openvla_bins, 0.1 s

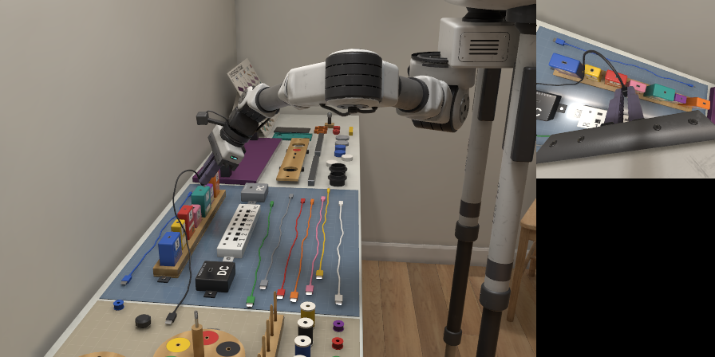R -152 -4 1322, -56 73 40, -29 -62 73, 9. Base. Camera 1381, -2 -94 -34

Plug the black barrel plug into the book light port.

121 131 118 118 135 142 1 128 128 128
